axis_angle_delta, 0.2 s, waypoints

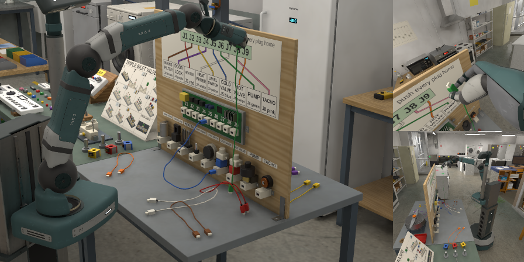R 381 564 613, -16 81 -56, 99 13 -9, 4, tips 16 33 124, 17 60 126, 6 45 63. Base. Camera 1172 -1227 995, -44 83 -33, 88 47 -1

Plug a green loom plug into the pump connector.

position: 0.0 0.0 0.0; rotation: 0.25 0.40 0.88 0.1; gripper: 0.0; thumb: 0.3 1.9 -0.6; index: 0.2 -1.9 -0.7; middle: 0.0 0.0 0.0
base: 0.0 0.0 0.0
